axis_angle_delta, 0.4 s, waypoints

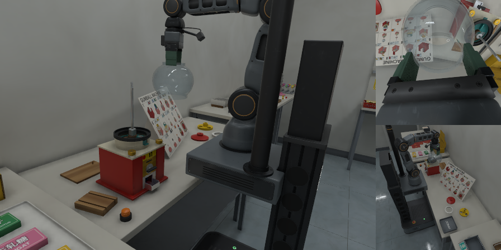R 331 72 426, -1 0 -100, -41 91 0, 88. Base. Camera -221 855 464, 50 -82 -29, -85 -53 5

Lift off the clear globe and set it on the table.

position: -1.3 -11.2 -10.3; rotation: -0.03 0.01 -1.00 12.6; gripper: 8.1
base: 0.0 0.0 0.0
